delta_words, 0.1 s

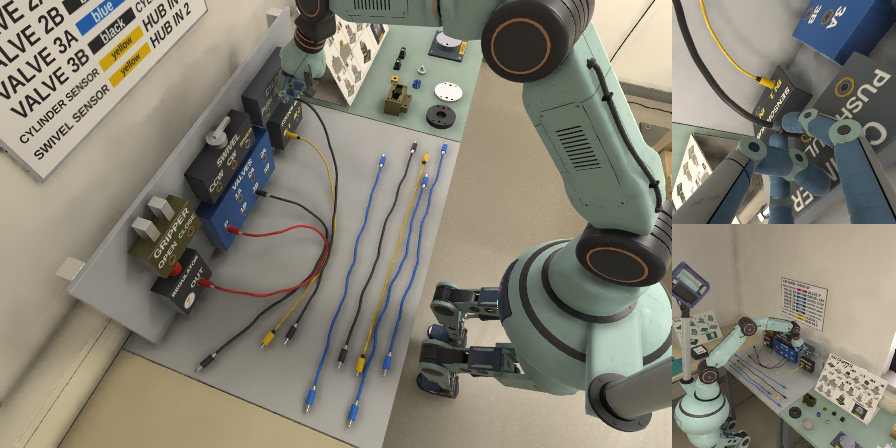R -95 581 686, -30 95 12, -89 -32 32, 18, tips 0 28 101, 11 1 143, -11 1 143. Base. Camera 787, 1 86 51, 100 -1 0

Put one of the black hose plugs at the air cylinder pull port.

R left 5 away 2 tipaway 1 tipleft 1 close 3t500500500i480499489m520499489 B500500500
